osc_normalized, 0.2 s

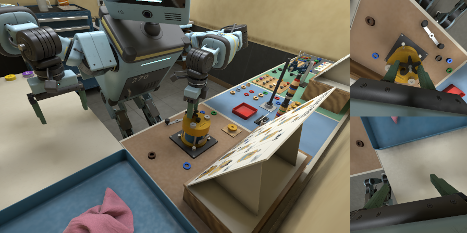R 295 -439 210, 0 0 -100, 0 -100 0, 110. L 469 -40 144, 0 0 -100, -40 92 0, 48. Base. Camera 862 -513 577, -57 55 -61, 66 75 6

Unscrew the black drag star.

[0.000, 0.000, 0.000, 0.000, 0.000, 0.000, -1.00, 0.008, 0.006, 0.000, 0.004, 0.000, 0.668, 0.31, 0.000, 0.000, 0.000]
